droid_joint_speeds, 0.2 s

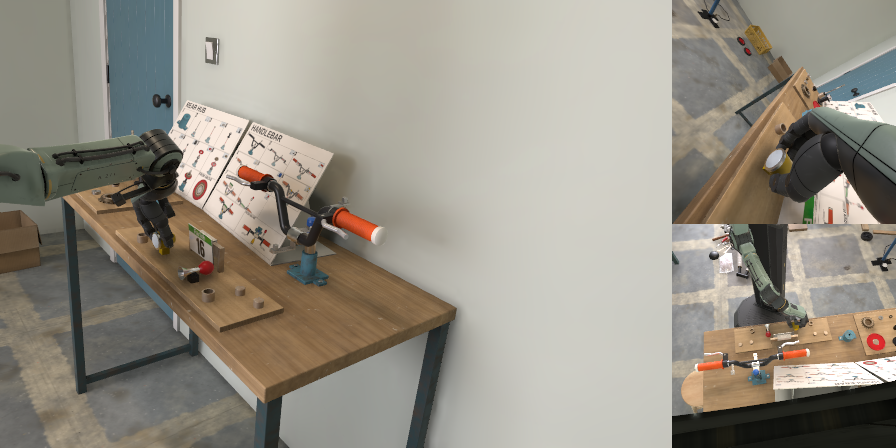R joints -49 -11 103 33 -67 -86, 261 367 56, 28 18 -94, -54 84 0, 31, tips 19 30 149, 31 81 150, 8 80 149, -13 48 76. Torso joints 794. Base. Camera 450 -727 498, 17 93 -33, 98 -15 11

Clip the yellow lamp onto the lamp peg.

[0.00, -0.01, 0.22, -0.05, -0.18, 0.12, 0.86, 0.000, 0.000, 0.000, 0.000, 0.000, 0.000, 0.000, 0.000, 0.000, 0.000, 0.000, -0.006, 0.000, 0.000, 0.000, 0.00]
